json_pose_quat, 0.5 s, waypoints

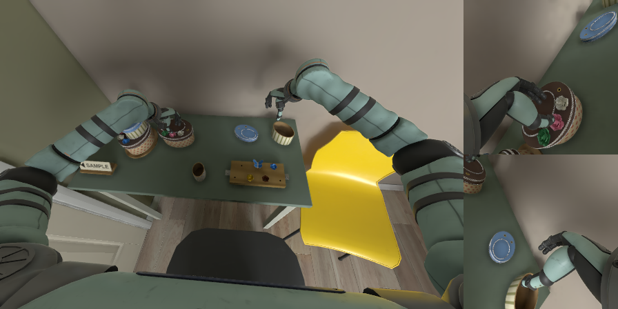R 580 -115 173, 1 0 -100, 90 43 1, 60, tips 13 3 105, 18 75 105, 3 76 105. L 547 274 99, -1 0 -100, -96 28 1, 32, tips 12 -17 104, 20 -62 105, 5 -61 105. Base. Head 4 51. Camera 123 4 569, 54 4 -84, 7 -100 -1
{"right": {"position": [0.580, -0.115, 0.173], "rotation": [0.003, 0.536, 0.844, 0.001], "gripper": 0.060, "thumb": [0.013, 0.003, 0.105], "index": [0.018, 0.075, 0.105], "middle": [0.003, 0.076, 0.105]}, "left": {"position": [0.547, 0.274, 0.099], "rotation": [0.003, 0.600, -0.800, -0.002], "gripper": 0.032, "thumb": [0.012, -0.017, 0.104], "index": [0.020, -0.062, 0.105], "middle": [0.005, -0.061, 0.105]}, "base": [0.000, 0.000, 0.000], "head": [0.069, 0.882]}

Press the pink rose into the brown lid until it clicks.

{"right": {"position": [0.583, -0.114, 0.172], "gripper": 0.061, "thumb": [0.014, 0.003, 0.105], "index": [0.017, 0.075, 0.105], "middle": [0.004, 0.075, 0.105]}, "left": {"position": [0.549, 0.275, 0.101], "rotation": [0.001, 0.601, -0.800, 0.001], "gripper": 0.033, "thumb": [0.013, -0.016, 0.105], "index": [0.020, -0.061, 0.105]}, "base": [0.000, 0.000, -0.001]}
